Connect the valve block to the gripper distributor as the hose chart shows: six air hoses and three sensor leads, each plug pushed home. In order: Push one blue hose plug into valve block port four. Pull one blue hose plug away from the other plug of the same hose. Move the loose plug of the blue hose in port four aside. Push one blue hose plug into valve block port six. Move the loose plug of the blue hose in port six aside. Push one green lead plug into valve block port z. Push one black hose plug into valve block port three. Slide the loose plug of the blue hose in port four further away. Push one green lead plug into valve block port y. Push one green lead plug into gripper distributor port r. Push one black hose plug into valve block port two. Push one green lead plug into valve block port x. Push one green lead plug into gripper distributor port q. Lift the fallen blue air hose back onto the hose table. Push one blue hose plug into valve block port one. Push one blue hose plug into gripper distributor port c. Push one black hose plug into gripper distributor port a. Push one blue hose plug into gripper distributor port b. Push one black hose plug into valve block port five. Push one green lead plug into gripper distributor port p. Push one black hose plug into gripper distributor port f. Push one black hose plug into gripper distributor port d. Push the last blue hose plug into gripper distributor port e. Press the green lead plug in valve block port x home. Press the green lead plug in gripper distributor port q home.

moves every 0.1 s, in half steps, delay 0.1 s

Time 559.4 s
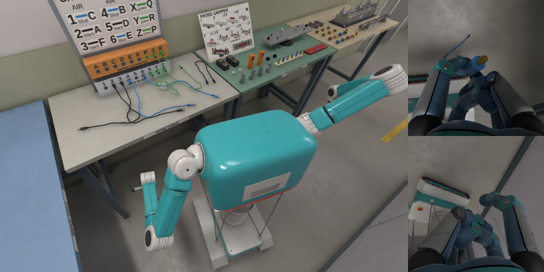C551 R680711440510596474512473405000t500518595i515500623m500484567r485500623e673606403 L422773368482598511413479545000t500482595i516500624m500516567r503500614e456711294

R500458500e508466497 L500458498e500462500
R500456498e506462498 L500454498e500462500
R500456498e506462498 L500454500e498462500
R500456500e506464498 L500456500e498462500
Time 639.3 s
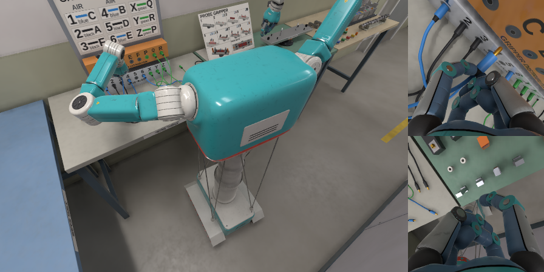C551 R585619526485598514571521432000t500518595i515500623m500484567r485500623e642555468 L391650475472584545456447572000t500482595i507500620m500516567r491500620e397623382

L489496517500504500500
L491496515
L493496509
L496496504
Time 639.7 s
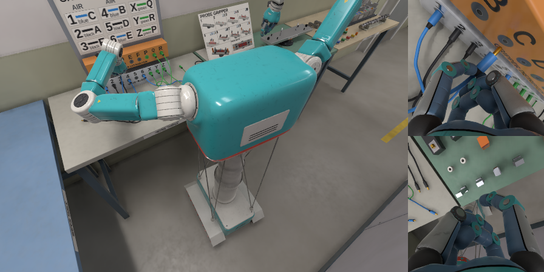C551 R584620526485598514571521432000t500518595i515500623m500484567r485500623e642555468 L389650478473585546457447573000t500482595i507500620m500516567r491500620e398623384

hold
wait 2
L500496500
L498496502
L496496502
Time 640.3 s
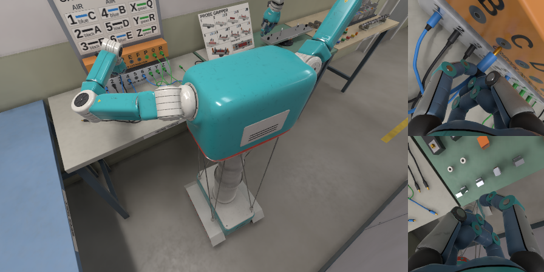C551 R584619526485598514571521432000t500518595i515500623m500484567r485500623e642555468 L388650478473585546457447573000t500482595i507500620m500516567r491500620e398623385

L496494504
L498492504
L500488502
L500486500
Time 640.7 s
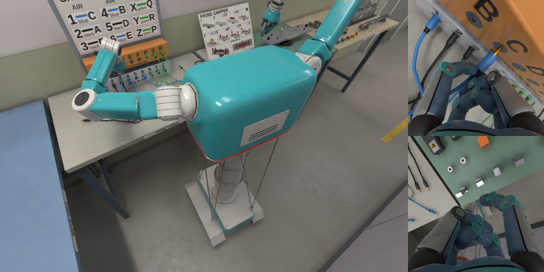C551 R584619526485598514571521432000t500518595i515500623m500484566r485500623e642555468 L387649479473585546457447573000t500482595i507500620m500516567r491500620e398623386

L500486500
L500488502
L498490502
L498492502
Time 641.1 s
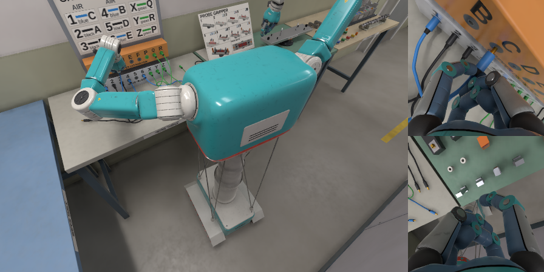C551 R585619526485598514571521432000t500518595i515500623m500484567r485500623e642555468 L387647480473585546457447573000t500482595i507500620m500516567r491500620e398622386

hold
hold
L500498502
hold
hold
